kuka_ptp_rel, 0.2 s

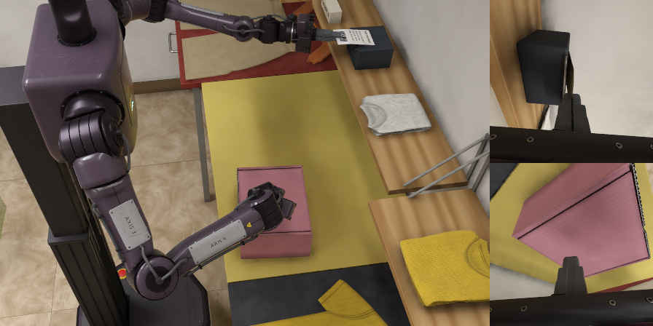R joints 15 36 -29 98 -60 -31 43, 485 -111 194, 30 45 -84, -82 57 1, 0. L joints 36 56 -51 79 11 6 -25, 734 328 426, 95 -30 0, 0 0 100, 0. Torso joints 944. Base. Camera 272 -982 1397, 9 65 -75, 99 -14 -1

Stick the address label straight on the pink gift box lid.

R: PTP_REL {A1 -0.05, A2 0.03, A3 0.02, A4 0.07, A5 0.01, A6 0.00, A7 0.01}
R: GRIP(0.1)
L: PTP_REL {A1 -0.57, A2 0.92, A3 0.23, A4 1.43, A5 0.21, A6 -0.58, A7 0.26}
L: GRIP(0.1)
